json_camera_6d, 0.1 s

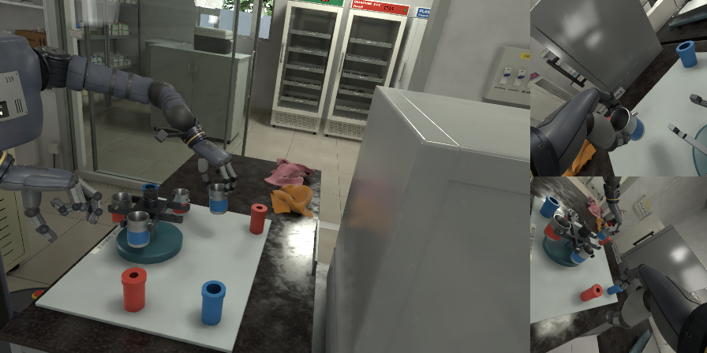R -342 85 623, 22 90 37, 73 -40 55, 52, tips 15 13 124, 24 80 125, 6 80 125, -10 40 66, -21 39 59. L -128 35 965, 10 94 33, -89 -7 46, 43, tips 14 -18 124, 24 -76 125, 6 -75 125, -9 -41 57, -21 -40 52. Camera 599, 13 -91 -40
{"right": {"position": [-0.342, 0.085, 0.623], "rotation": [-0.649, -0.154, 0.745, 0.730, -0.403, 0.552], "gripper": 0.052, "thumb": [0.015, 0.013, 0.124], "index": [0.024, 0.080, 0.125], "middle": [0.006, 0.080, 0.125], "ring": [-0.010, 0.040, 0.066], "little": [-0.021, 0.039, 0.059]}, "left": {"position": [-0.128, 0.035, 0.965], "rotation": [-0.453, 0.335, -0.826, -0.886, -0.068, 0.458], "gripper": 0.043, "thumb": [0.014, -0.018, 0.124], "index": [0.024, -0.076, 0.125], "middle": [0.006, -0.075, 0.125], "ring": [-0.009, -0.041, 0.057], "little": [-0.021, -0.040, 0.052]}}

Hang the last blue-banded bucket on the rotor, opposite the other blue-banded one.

{"right": {"position": [-0.342, 0.085, 0.623], "rotation": [-0.649, -0.153, 0.746, 0.730, -0.403, 0.552], "gripper": 0.052, "thumb": [0.015, 0.013, 0.124], "index": [0.024, 0.080, 0.125], "middle": [0.006, 0.080, 0.125], "ring": [-0.010, 0.040, 0.066], "little": [-0.021, 0.039, 0.059]}, "left": {"position": [-0.155, 0.013, 0.955], "rotation": [-0.663, 0.244, -0.708, -0.748, -0.161, 0.644], "gripper": 0.028, "thumb": [0.020, -0.061, 0.108], "index": [0.021, -0.052, 0.119], "middle": [0.006, -0.054, 0.117], "ring": [-0.010, -0.041, 0.056], "little": [-0.021, -0.041, 0.051]}}
